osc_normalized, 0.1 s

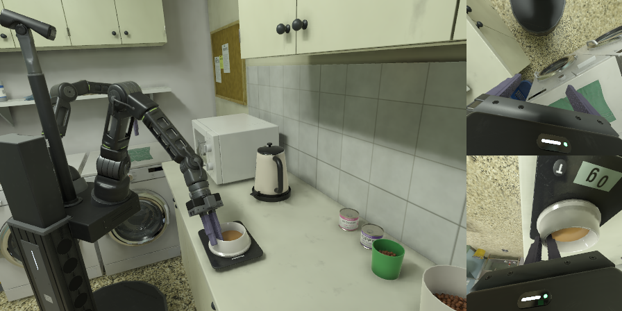R -44 -712 60, -35 -49 -80, 91 -39 -17, 15. L 548 197 215, 0 0 -100, 0 100 0, 110. Camera -685 -1096 592, 85 41 -32, 41 -91 -6

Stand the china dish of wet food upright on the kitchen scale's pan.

[-0.001, 0.004, -0.003, 0.000, 0.000, 0.000, 0.39, -0.001, 0.001, 0.001, 0.000, 0.000, 0.000, -1.00]
